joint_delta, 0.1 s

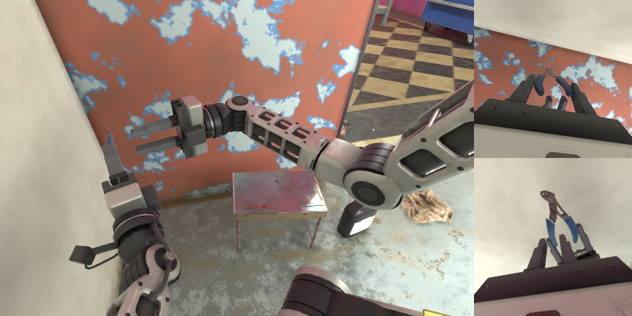R joints 18 12 8 76 97 -68 8, 552 -166 555, 54 84 0, -5 4 -100, 26. L joints 39 3 -77 60 -93 -40 45, 566 -113 531, 84 -50 20, -17 10 98, 68. Torso joints 68. Camera 202 77 838, 39 -66 -65, -87 -50 -1

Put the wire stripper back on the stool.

R510492492491493508499500 L500500500500499499501490
